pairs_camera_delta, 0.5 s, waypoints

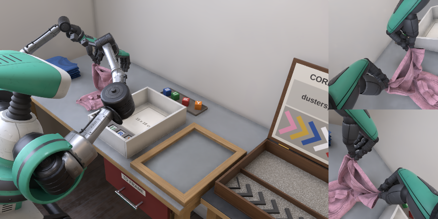R -207 -168 1532, 0 79 62, 31 -59 75, 0, tips 13 41 125, 22 51 126, 2 49 126, -13 47 121, -28 49 109. L -309 -222 1602, 6 81 58, -93 25 -26, 0, tips 14 -42 124, 21 -52 126, 5 -51 124, -12 -47 122, -27 -49 110. Base. Camera 873, 2 -83 -56

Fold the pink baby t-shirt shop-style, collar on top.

R: position x=+7 y=+0 z=+7 rotation rx=+2.6 ry=+6.0 rz=+3.1 thumb thumb_x=+7 thumb_y=+41 thumb_z=-24 index index_x=-3 index_y=-24 index_z=-12 middle middle_x=+4 middle_y=-12 middle_z=-7 little little_x=+0 little_y=+0 little_z=+0 | L: position x=+16 y=-5 z=+15 rotation rx=+1.3 ry=+4.3 rz=-0.4 thumb thumb_x=+6 thumb_y=-39 thumb_z=-23 index index_x=-3 index_y=+25 index_z=-12 middle middle_x=+0 middle_y=+9 middle_z=-5 ring ring_x=+0 ring_y=+0 ring_z=+0 little little_x=+0 little_y=+0 little_z=+0 | base forward=+0 left=+0 turn_left=+0.0
